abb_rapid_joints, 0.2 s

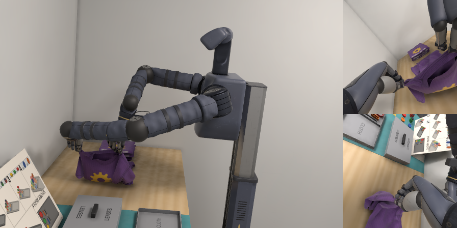R joints 96 7 -108 97 78 -62 24, 459 63 988, 2 -41 -91, 39 85 -37, 0, tips 15 38 125, 20 52 126, 4 48 126, -13 47 122, -28 49 109. L joints 69 24 -78 50 136 -59 -83, 644 55 973, 2 -41 -91, -10 91 -41, 0, tips 14 -45 125, 19 -56 127, 4 -45 124, -13 -47 121, -28 -49 110. Torso joints 774. Base. Camera 228 1734 1536, 1 -98 -21, -100 -3 9
T_ROB_R: MoveAbsJ [96.0,6.9,-108.3,96.7,78.1,-61.5,23.8], vmax, fine, tool0;
T_ROB_R: g_MoveTo 0.0;
T_ROB_R: Set_thumb [14.7,37.6,124.8];
T_ROB_R: Set_index [19.9,51.8,125.6];
T_ROB_R: Set_middle [3.8,48.0,125.7];
T_ROB_R: Set_ring [-12.9,46.8,121.6];
T_ROB_R: Set_little [-28.0,49.3,109.3];
T_ROB_L: MoveAbsJ [69.0,24.1,-78.0,49.5,136.0,-59.1,-83.4], vmax, fine, tool0;
T_ROB_L: g_MoveTo 0.0;
T_ROB_L: Set_thumb [14.2,-44.8,124.8];
T_ROB_L: Set_index [18.8,-56.2,127.1];
T_ROB_L: Set_middle [3.6,-45.0,124.3];
T_ROB_L: Set_ring [-12.9,-47.3,121.2];
T_ROB_L: Set_little [-27.8,-49.2,109.6];
Set_torso [773.5];
Set_base [0.0,0.0,0.0];

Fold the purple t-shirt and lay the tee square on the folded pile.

T_ROB_R: MoveAbsJ [95.2,6.3,-108.3,95.7,78.1,-61.2,23.5], vmax, fine, tool0;
T_ROB_R: Set_thumb [17.6,59.9,116.1];
T_ROB_R: Set_index [19.6,39.7,120.5];
T_ROB_R: Set_middle [4.6,41.2,122.0];
T_ROB_R: Set_ring [-12.9,46.7,121.6];
T_ROB_R: Set_little [-27.8,49.8,109.3];
T_ROB_L: MoveAbsJ [68.9,24.3,-78.2,49.2,135.6,-59.4,-83.5], vmax, fine, tool0;
T_ROB_L: Set_thumb [17.1,-66.3,116.0];
T_ROB_L: Set_index [19.3,-37.9,120.3];
T_ROB_L: Set_middle [4.3,-41.1,121.9];
T_ROB_L: Set_ring [-12.9,-47.2,121.1];
T_ROB_L: Set_little [-27.7,-49.2,109.6];
Set_base [0.2,0.0,0.0];
